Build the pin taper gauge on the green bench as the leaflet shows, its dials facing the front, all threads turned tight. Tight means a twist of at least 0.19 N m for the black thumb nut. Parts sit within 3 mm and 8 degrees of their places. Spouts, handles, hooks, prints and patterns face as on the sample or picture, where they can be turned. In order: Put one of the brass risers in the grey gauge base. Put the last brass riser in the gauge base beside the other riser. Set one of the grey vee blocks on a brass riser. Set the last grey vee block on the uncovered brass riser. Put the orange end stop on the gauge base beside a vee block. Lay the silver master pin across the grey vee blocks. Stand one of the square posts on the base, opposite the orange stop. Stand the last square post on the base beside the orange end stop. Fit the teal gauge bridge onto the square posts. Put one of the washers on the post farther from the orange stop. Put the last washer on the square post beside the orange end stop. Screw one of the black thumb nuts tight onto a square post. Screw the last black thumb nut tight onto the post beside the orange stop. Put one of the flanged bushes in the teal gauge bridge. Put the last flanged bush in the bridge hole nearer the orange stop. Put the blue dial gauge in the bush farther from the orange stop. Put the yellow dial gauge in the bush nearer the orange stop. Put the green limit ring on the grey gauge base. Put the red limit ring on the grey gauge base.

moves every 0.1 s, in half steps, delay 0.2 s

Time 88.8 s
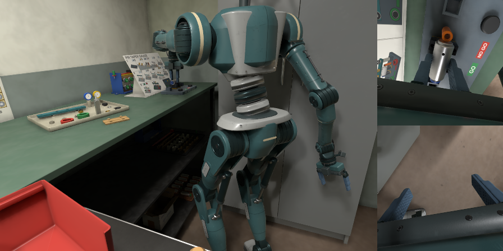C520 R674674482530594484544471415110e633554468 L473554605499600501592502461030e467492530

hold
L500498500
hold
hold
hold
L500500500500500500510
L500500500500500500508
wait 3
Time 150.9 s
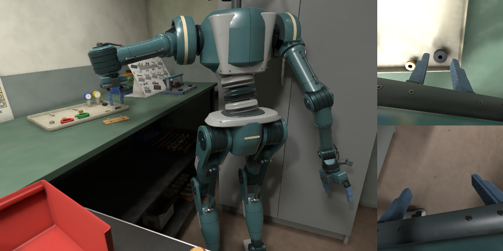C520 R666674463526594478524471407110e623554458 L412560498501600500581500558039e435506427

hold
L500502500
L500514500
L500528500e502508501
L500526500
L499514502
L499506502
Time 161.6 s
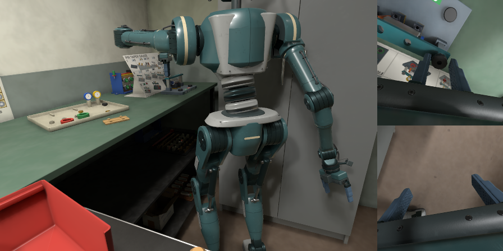C520 R666674463526594478524471407110e623554458 L465540585501600500516500401034e425485521

L500500500499392497500e499494497
L500500500498392499500
L500500500500392500500
L500500500500392500500e502492501
L500500500500394500500
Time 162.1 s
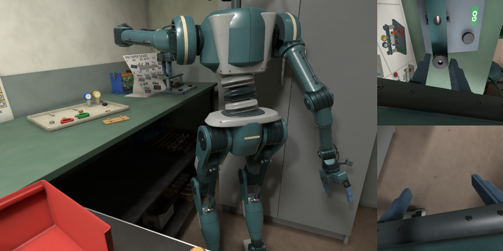C520 R666674463526594478524471407110e623554458 L465540585501600500588499452034e425484521

L500500500500392500500
L500500500501392498500
L500500500501392498500e499496497
L500500500500394500500
L502500501500394500500e501490498
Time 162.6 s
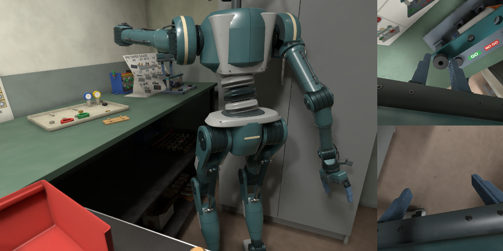C520 R666673463526594478524471407110e623554458 L465540585501600501582499557034e426483521

L500500500501392498500
L500500500501392498500
L500500500498394499500e502494501
L500500500498400499500
L500500500500436500500
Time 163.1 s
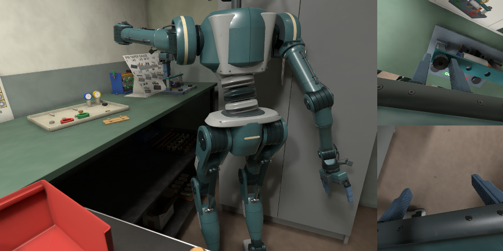C520 R666674463526594478524471407110e623554458 L465540585501600500497500600034e426481521

hold
L500500500
L500500500500500500484
hold
hold
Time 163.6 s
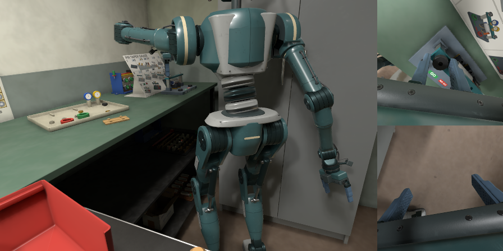C520 R666673463526594478524471407110e623554458 L465540585501600500478500598034e426481521

hold
L500500500500504500500
L500500500500516500500
L500502500500534500500
L500502500500564500500
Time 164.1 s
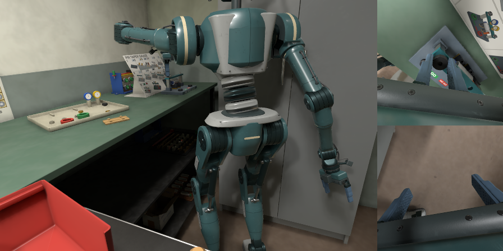C520 R666674463526594478524471407110e623554458 L465540585501600500483500599026e426481521

L500502500500590500500e500500500
L500502500500602500500
L500502500500606500500
L501502498500604500500
L501502498500604500500e501502503
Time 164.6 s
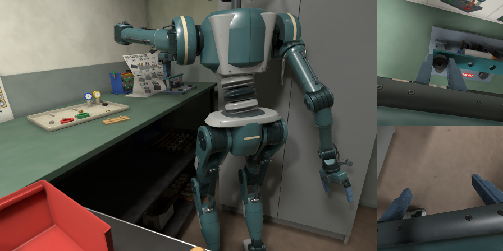C520 R666674463526594478524471407110e623554458 L465540585501600501567499574026e426482521

L501502498500606500500
L501502498500604500500
L501502498497604501500e501504503
L499502497497604501500
L499502497498606499500
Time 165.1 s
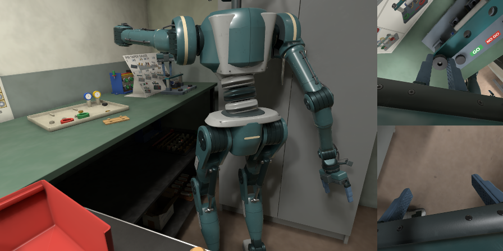C520 R666674463526594478524471407110e623554458 L465540585501600501600499496026e426484521

L499502497500604500500e501502503
L498502499499604502500
L498502499499604502500
L498502499499604502500
L498500499499606502500e500500500
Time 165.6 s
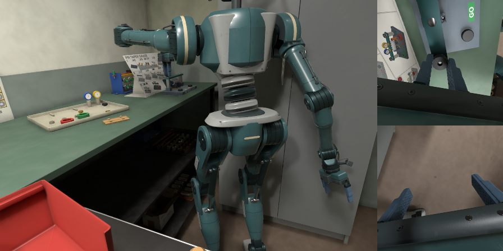C520 R666674463526594478524471407110e623554458 L465540585501600501544500410026e425485521

L498500499499606502500
L498500499499604502500
L498500499499604502500e500500500
L498500499499604502500
L498500499499604502500
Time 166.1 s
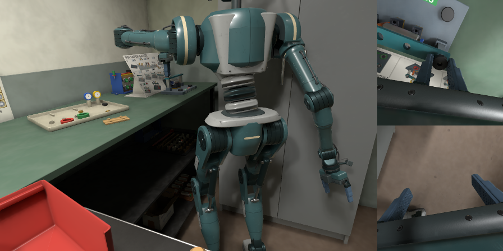C520 R666674463526594478524471407110e623554458 L465540585501600501457501409026e425486521

L498500499499604502500
L498500499499606502500e500498500
L498500499499606502500
L500500500499604502500
L500500500499596502500
